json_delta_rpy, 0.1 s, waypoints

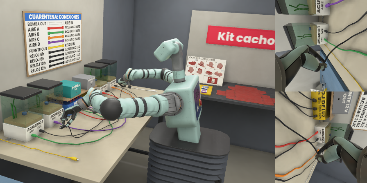R 563 -385 939, 1 -70 -71, 100 1 0, 0, tips 13 31 104, 13 47 105, 6 37 57. L 557 393 939, 0 71 -71, -100 0 0, 0, tips 13 -31 104, 13 -47 105, 6 -37 57. Base. Camera -127 1368 1501, 30 -91 -30, -94 -33 7

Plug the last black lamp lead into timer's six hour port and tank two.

{"right": {"position": {"x": 13.9, "y": 17.2, "z": -8.4}, "rotation": {"roll": 0.3, "pitch": 0.3, "yaw": 0.6}, "thumb": {"thumb_x": 0.3, "thumb_y": 1.8, "thumb_z": -0.3}, "index": {"index_x": 0.0, "index_y": -3.9, "index_z": -1.0}, "middle": {"middle_x": -0.1, "middle_y": 0.0, "middle_z": -0.6}}, "left": {"position": {"x": 13.9, "y": -19.5, "z": -7.4}, "rotation": {"roll": 0.0, "pitch": -0.3, "yaw": -0.4}, "grip": 0.01, "thumb": {"thumb_x": 0.0, "thumb_y": -3.3, "thumb_z": -1.0}, "index": {"index_x": 0.0, "index_y": 2.4, "index_z": -1.7}, "middle": {"middle_x": -0.1, "middle_y": 0.1, "middle_z": -0.2}}, "base": {"forward": 0.8, "left": -0.1, "turn_left": 0.0}}
